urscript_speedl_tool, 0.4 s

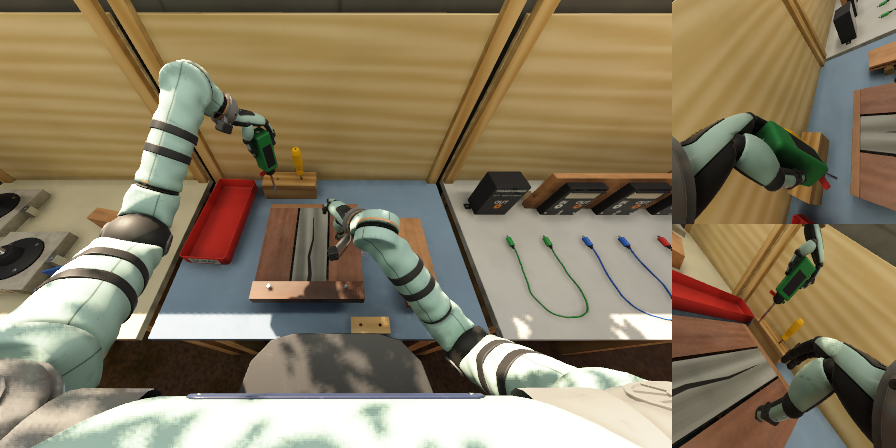R -10 476 340, -20 95 22, -38 -29 88, 65, tips 12 1 104, 18 78 105, 3 78 105. L -191 364 500, 2 100 -3, -65 -1 -76, 36, tips 13 -14 105, 17 -62 105, 3 -63 105. Base. Head 0 52. Camera 1456, 0 82 58, 100 0 0

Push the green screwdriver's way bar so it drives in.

speedl(in_tool([0.037, 0.034, 0.047, 0.37, -0.19, 0.56]), a=5) # right
rq_move(51) # right
set_thumb([0.000, 0.000, 0.000]) # right
set_index([0.000, 0.000, 0.000]) # right
set_middle([0.000, 0.000, 0.000]) # right
speedl(in_tool([-0.120, -0.074, 0.015, 0.04, 0.00, -1.02]), a=5) # left
rq_move(189) # left
set_thumb([0.000, 0.000, 0.000]) # left
set_index([0.000, 0.000, 0.000]) # left
set_middle([0.000, 0.000, 0.000]) # left
set_base([0.000, 0.000, 0.000])
set_head([0.00, 0.00])
